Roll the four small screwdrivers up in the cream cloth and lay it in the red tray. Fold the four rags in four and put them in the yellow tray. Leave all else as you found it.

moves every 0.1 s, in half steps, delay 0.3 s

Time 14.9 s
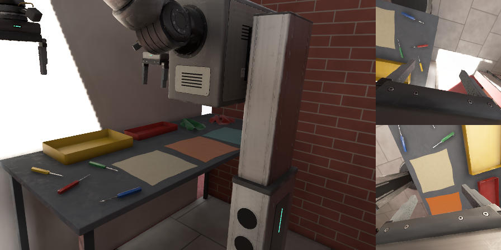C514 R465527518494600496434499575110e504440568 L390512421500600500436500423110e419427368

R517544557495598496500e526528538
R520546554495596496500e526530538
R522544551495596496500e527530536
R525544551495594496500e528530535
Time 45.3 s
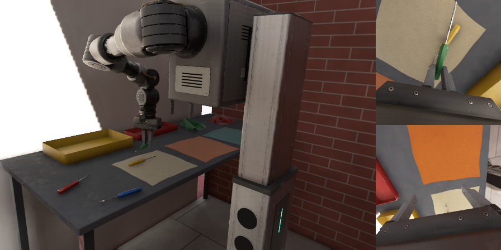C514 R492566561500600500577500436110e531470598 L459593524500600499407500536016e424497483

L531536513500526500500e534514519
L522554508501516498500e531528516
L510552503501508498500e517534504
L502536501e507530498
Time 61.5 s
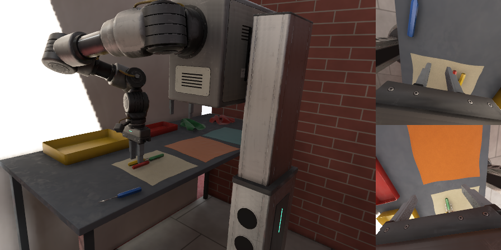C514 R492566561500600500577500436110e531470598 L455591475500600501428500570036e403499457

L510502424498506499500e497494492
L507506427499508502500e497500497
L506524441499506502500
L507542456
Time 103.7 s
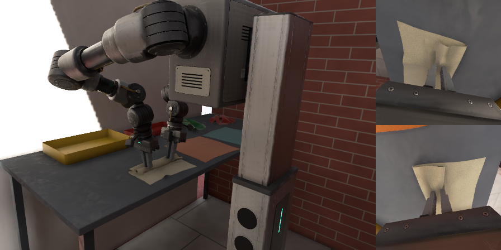C514 R483604517489598486577500436012e508509580 L463604493511598514423500564012e406511457

R489504509 L489504509
R488504511 L488504511
R488504511 L489504509
R487506510 L488504511
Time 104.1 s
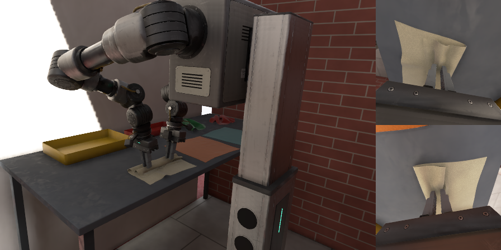C514 R482604518489598486577500436012e508509580 L462604494511598514423500564012e406511456

R488504508 L489504509
R488504511 L488504508
R488506511 L488504508
R488506511 L488504511
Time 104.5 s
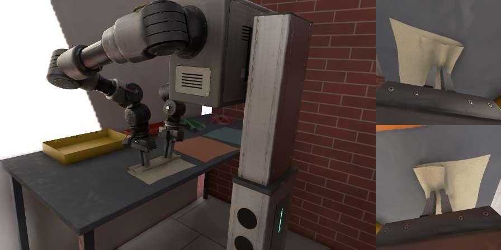C514 R480604520489598486577500436012e508508581 L460604496511598514423500564012e405510456

R487504510 L488504511
R488506511 L488506511
R488506511 L488506511
R488506511 L488504511
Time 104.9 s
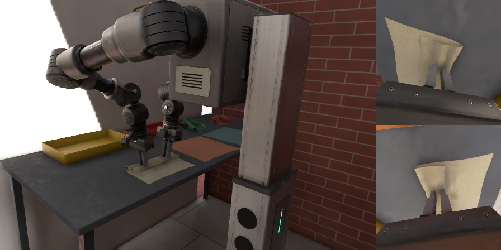C514 R478604522489598486577500436011e508508581 L458604498511598514423500564012e405510456

R488506511 L488504511
R488506511 L487506510
R488506511 L487506510
R491506511 L489506509
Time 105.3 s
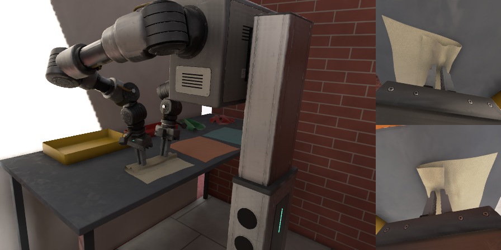C514 R476604523488598486577500436011e508507581 L456604500511598514423500564012e405509456

hold
hold
hold
hold
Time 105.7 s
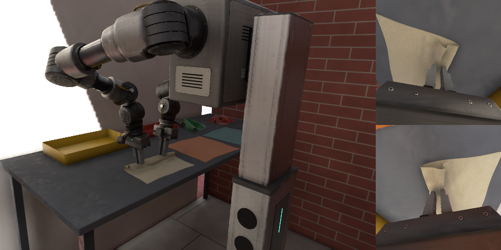C514 R474604525489598486577500436011e509506582 L454604501511598514423500564012e404509455

hold
L500506500
hold
R496506505 L496506505
R491506508 L491504508
R488506511 L488504511
R488504511 L488506511
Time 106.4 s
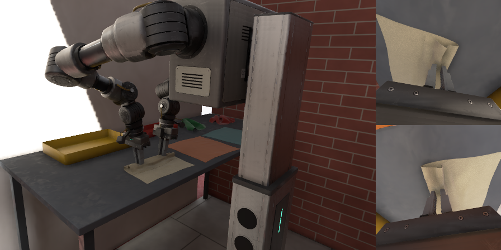C514 R474604525488598486577500436011e509506582 L454604501511598514423500564012e404508455

R488504511 L489506509
R488506511 L489504509
R489504509 L488504511
R489504509 L488504511
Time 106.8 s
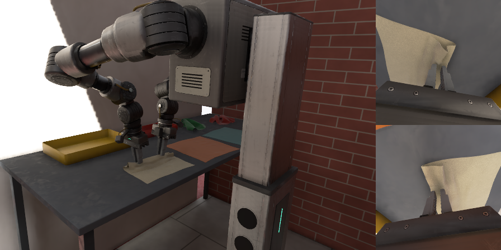C514 R472604527489598486577500436011e509506582 L452604503511598514423500564012e404508455

R487504510 L489504509
R487504510 L489504509
R488502508 L489504509
R489504509 L489504509
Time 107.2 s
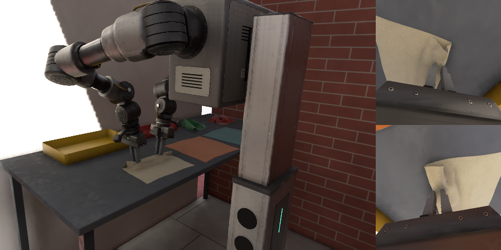C514 R470604529489598486577500436011e509506582 L449604505511598514423500564012e404507456

L492504506
hold
hold
hold
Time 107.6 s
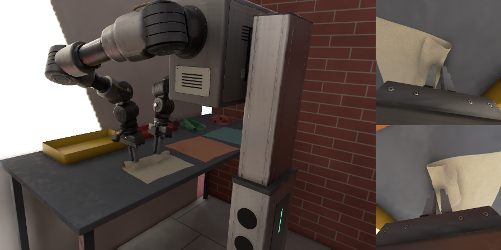C514 R467604531489598486577500436012e508505582 L447604507511598514423500564012e404507456

hold
hold
hold
hold
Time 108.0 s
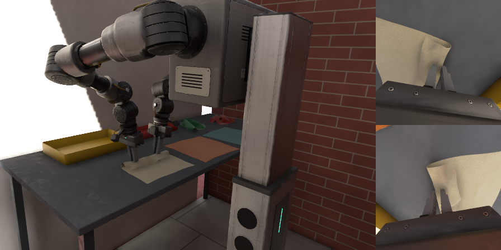C514 R467604531489598486577500436011e508505582 L447604507511598514423500564012e404507456

hold
hold
hold
hold
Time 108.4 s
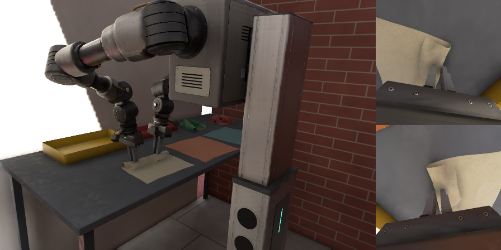C514 R467604531489598486577500436011e508505582 L447604507511598514423500564012e404507456

hold
hold
hold
hold
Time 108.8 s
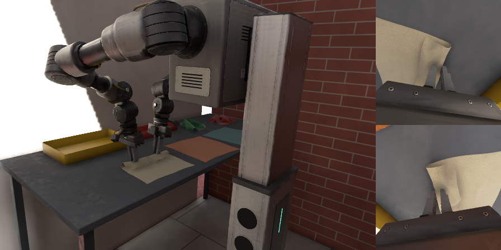C514 R467604531489598486577500436012e508505582 L447604507511598514423500564012e404507456

hold
hold
hold
hold
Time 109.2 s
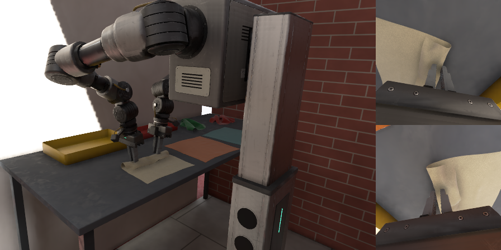C514 R467604531489598486577500436012e508505582 L447604507511598514423500564012e404507456

hold
hold
hold
hold
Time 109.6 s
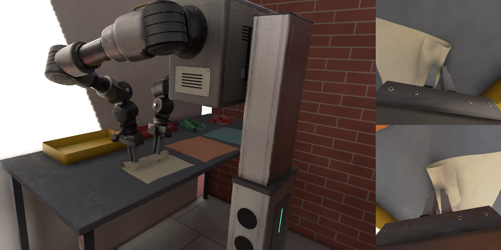C514 R467604531489598486577500436012e508505582 L447604507511598514423500564012e404507456

hold
hold
hold
R500494503503500500503 L500490500499500502503
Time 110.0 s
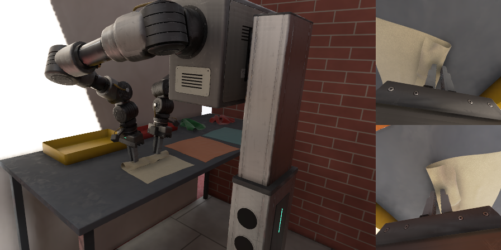C514 R467604531489598486577500436012e508505582 L447604507511598514423500564012e404507456

R503482503503500500509 L501478498499500502509
R511470496 L508468491499502502500
R525468487501500498504 L515468479497502500508
R537474479504502498500 L525474468496500502500
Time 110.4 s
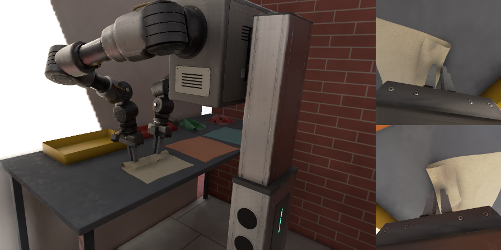C514 R467604531489598486577500436011e508505582 L447604507511598514423500564012e404507456

R546488471505502497503 L533488462496500505503
R549496468504500495500 L535496459496500505500
R549500468504500495503e482498484 L538500459495500503503e508498515
R551502468504500495500 L538502459495500503500e510496519
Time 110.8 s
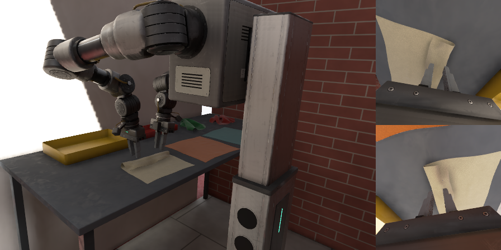C514 R472597528489599489576501435027e508501583 L450597502510599512423500564027e403503456

R550502469507500495500 L537502458495500503500e513502519
R550504466 L537502458495500503500
R550504466504500495505 L537504458495500503505
R550506466504500495500 L538508459495500503500
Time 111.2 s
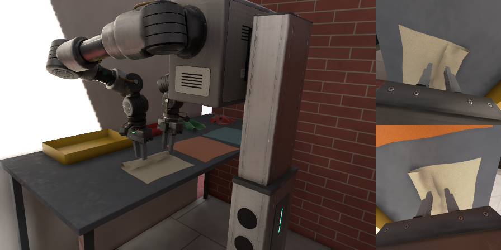C514 R481597523492599491576501435030e505501580 L457596495507599509423500564030e405503459

R547512470504500495500 L537512460495500503500
R539526476504500495500 L529526469
R527538484 L520538477497500503500
R512536492 L509536487
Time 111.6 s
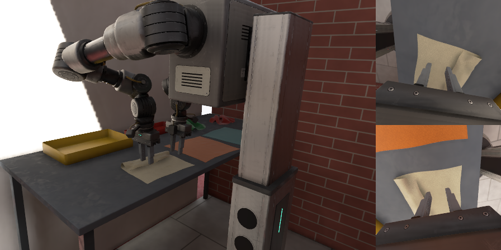C514 R491597516495600495576501435035e501504575 L464597486505600506423500564035e408505463

R504526498 L503524497
R500514500 L500514500
hold
L500502500
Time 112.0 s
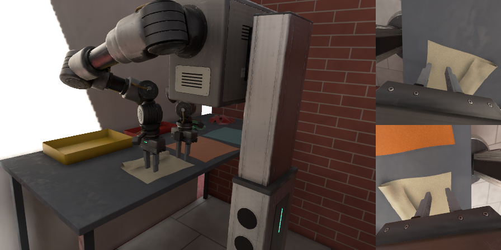C514 R497603512497600496576500435035e499510571 L468602481503600504423500564035e411511465

hold
hold
R500504500 L502504501
R501508498501498498500 L503508500
R504512495 L503512497499500502500
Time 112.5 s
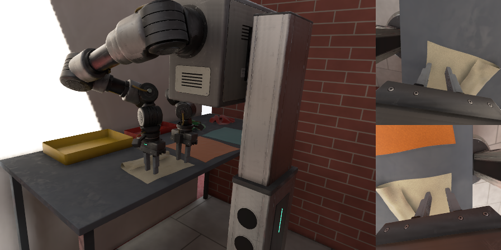C514 R497604512497600496576500435035e500512571 L468604481503600504423500564035e412513464

R505512494503500497500 L504516495
R504514495504500498500 L504516495496500502500
R504514495 L504516495
R504512498 L503512497
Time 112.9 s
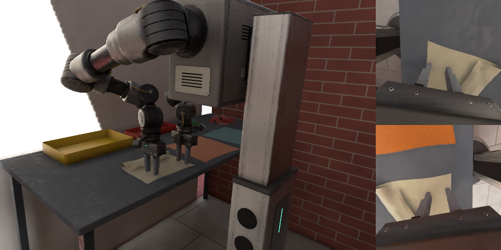C514 R497606511498600497577500436035e500513570 L469605481502600503423500564035e412514464

R504508498501500498500 L501510498
hold
hold
hold
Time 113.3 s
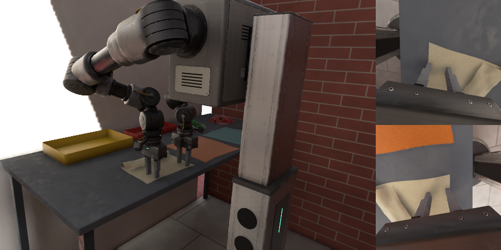C514 R498608511498600499577501436035e499514568 L469608480502600501423500564035e414516465

hold
R500504500 L500504500
R500506500 L500506500
R500508500
R499506502500500500495 L500506500500500500495
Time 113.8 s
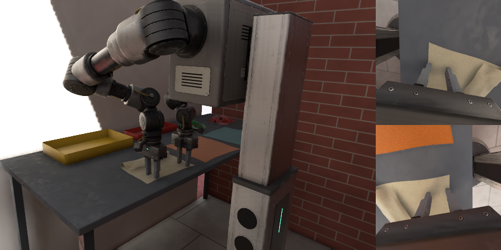C514 R498608511499600499577500436035e498515567 L469608480502600502423500564035e414516465

R497506503 L499506502
R496506505500500500489 L497506503500500500490
R493506505 L496506505
R492506506500500500493 L493506505500500500493
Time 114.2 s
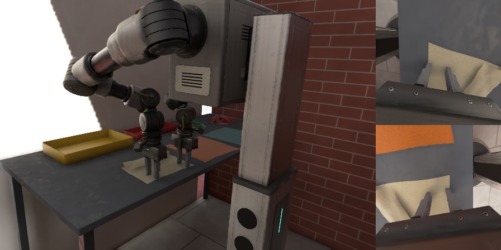C514 R498609511499600499577500436035e498515567 L469608480502600502423500564030e414516464

R492506506 L493506505
R492506506499500502494 L493506505500500500494
R492506506 L493506505
R493506508502500501496 L493506505500500500497
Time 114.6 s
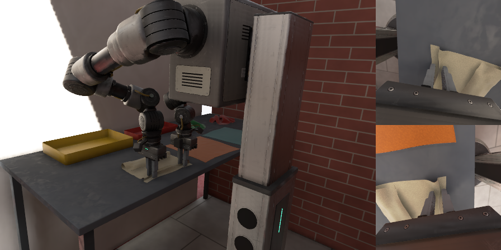C514 R497609511499600499577500436017e499515568 L469608481502600501423500564017e413516464

R495506506 L493506505
R493506505500500500500 L493506505500500500495
R493506505 L493504505
R495506506 L495506503
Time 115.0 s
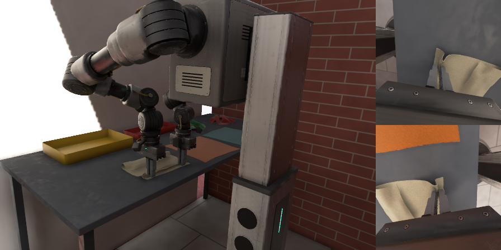C514 R496609512499600499577500436006e499514569 L468608482502600501423500564007e413516464

hold
hold
hold
hold
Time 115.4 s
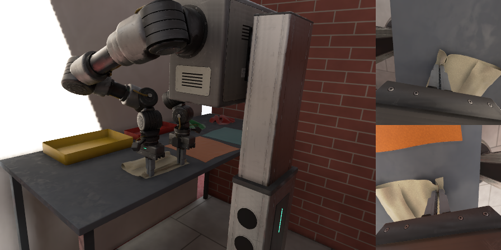C514 R495609513499600499577500436006e500514569 L467608482502600501423501564002e413515464

hold
R497498503 L496500502
R496492505 L495492503
R492482506 L493482505
R491474508 L492474506
R489470509 L491472508
R489474509 L489474509
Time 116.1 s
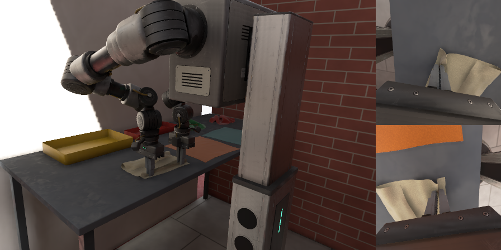C514 R495608514499600499577500436006e500513570 L466608483502600501423501564002e412515464

R487476512497502500500 L487476512
R484476513 L485478514500500497500
R484476515496500499500 L485478514
R483476514 L485478514500500497500
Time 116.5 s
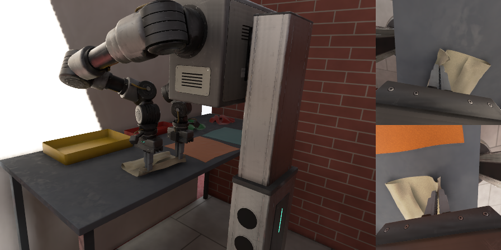C514 R493602515499600499577500436006e499508572 L465602484502600502423500564002e411510464

R483478514496500499500 L484480513500500497500
R481480516 L483482514500500494500
R481482516496500499500 L483484514500500494500
R480484517495500496500 L480486517497500495500
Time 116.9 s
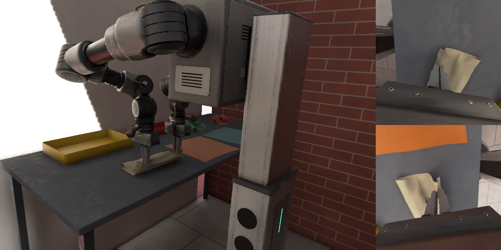C514 R490597518499600496577498436006e500503575 L462597487503600501423502564002e408505463

R479488519494500495500 L480490517497500495500
R477492520494500495500 L480492517497500495500
R477494520494500495500 L480494517495500493500
R477494520495500493500 L479496519495500493500
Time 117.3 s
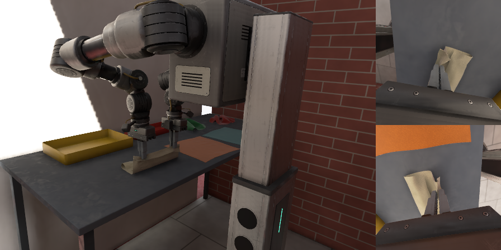C514 R486592521501600493577495436006e503499579 L458593490507600500423505564002e406501461

R476494519495500493500 L479496519495500493500
R476496519495500493500e497486500 L479498519495500493500
R477500520495500493500e499486502 L479500519495500493500
R477502520495500493500 L479502519494500495500
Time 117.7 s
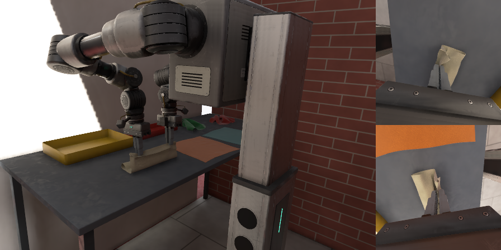C514 R481591526505599489576490436006e505496581 L454592494511599497424510564002e404499459

R476504519494500495500 L479504519494500495500
R476508519492500493500 L480508517494500492500
R479512519494500492500 L481512516494500492500
R480514517494500492500 L480514514494500492500
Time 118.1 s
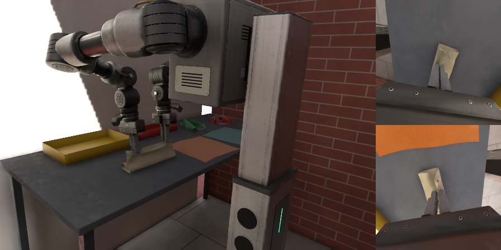C514 R476590530510598485576483437006e504494581 L449591498516598493425517563002e404498460

R478516516495500493500 L480516514494500492500
R480518517495502493500 L481516516494500492500
R481522516494500492500 L483518514494500492500
R481524516494500492500 L483520514494500495500
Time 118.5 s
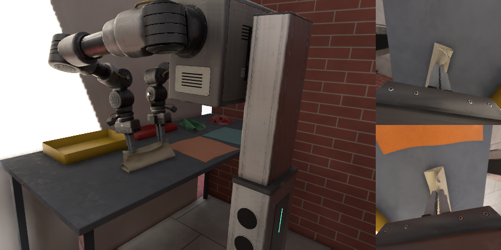C514 R472592534515597480575476438006e503495580 L445593501522597488426524562002e405499461

R483526514495500493500 L484524513494500495500
R485526511495500493500 L488524511495500493500
R489528509495500493500 L489526509495500493500
R489528509495500496500 L489526509497500495500
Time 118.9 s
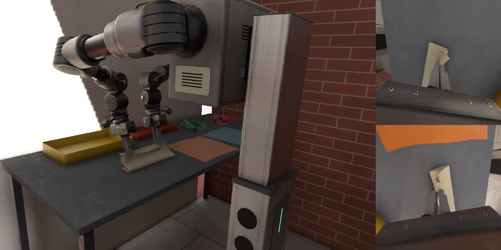C514 R468595537520595477573470439006e501498577 L442596504526595485427530561002e407501464

R492522506497500497500 L492520506495500496500
R495514506 L495514503
R499508502
hold
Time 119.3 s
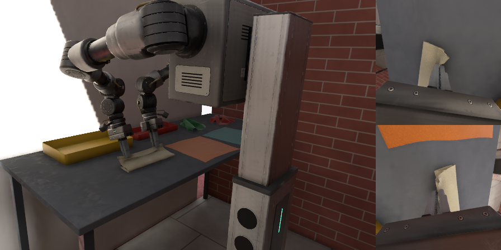C514 R465600539524593473572464440006e498501573 L439601506531593481429536560002e411504467

hold
hold
hold
R499502502498500499500 L499502502
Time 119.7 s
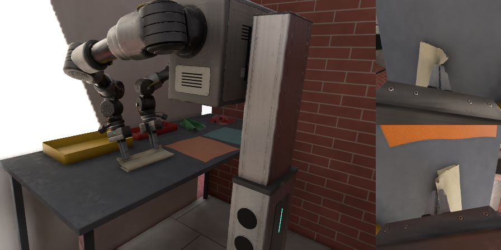C514 R465602539525593473572463441006e497503571 L439602506531593480429537560002e412505469

R495502503 L497502503
R493502505 L495502506500500497500
R491504508 L492504509
R491506508498500499500 L489508509
R492510506 L491510508
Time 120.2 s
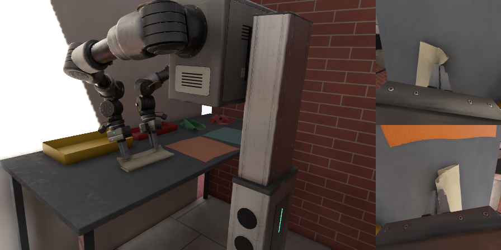C514 R464602540525593472571463441006e496503571 L438602507531593480429537560002e412505469

R493512505 L493512505
R495514503 L496512505
R497510503 L497510503
R499508502 L499508502
